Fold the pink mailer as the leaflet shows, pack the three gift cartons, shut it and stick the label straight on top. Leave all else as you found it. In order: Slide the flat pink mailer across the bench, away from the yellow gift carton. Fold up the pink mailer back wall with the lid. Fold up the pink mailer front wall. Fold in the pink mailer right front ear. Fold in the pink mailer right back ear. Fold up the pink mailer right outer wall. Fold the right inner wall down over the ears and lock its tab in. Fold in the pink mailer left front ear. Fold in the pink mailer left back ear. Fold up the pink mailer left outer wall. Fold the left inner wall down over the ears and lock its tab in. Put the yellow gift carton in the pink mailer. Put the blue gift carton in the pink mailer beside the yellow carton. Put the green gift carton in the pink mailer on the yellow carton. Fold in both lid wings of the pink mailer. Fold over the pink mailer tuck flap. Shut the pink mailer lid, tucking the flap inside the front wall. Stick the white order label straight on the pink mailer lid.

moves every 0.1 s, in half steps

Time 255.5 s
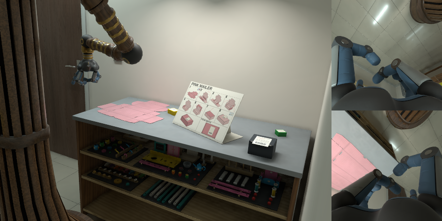C517 R386604696500600500413500550083t500535622i534500632m500638662r466500632e460541623 L220587721500600500587500450086t500466622i534500632m500360660r466500632e215528617

hold
hold
hold
hold
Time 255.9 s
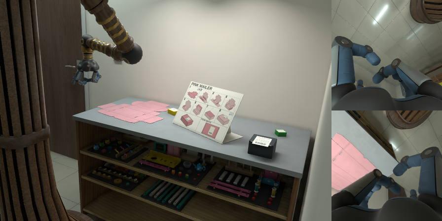C517 R386604696500600500413500550083t500535622i534500632m500638662r466500632e460541623 L220587721500600500587500450086t500466622i534500632m500360660r466500632e215528617

hold
hold
hold
R499496498
R494494501503502501500
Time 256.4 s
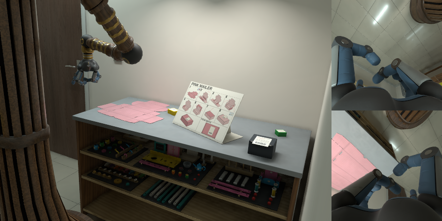C517 R386603696500600500413500550084t500535622i534500632m500638662r466500632e460541623 L220587721500600500587500450086t500466622i534500632m500360660r466500632e215528617

R490492506504504503500e487508498
R486488508505504504500e483514494
R483486510506506506500e481516495
R481482515508508507500e476518493
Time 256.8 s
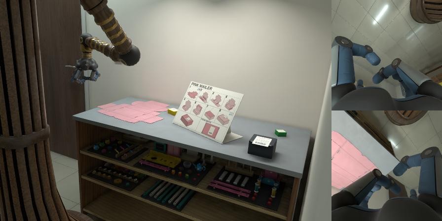C517 R383601699497600503415496553083t500535622i534500632m500638662r466500632e457543622 L220587721500600500587500450086t500465622i534500632m500360660r466500632e215528617

R478480517509510509500e472522491
R478478519509512509500e468524488
R478478519509512509500e464528486
R481478520510514510500e460528481
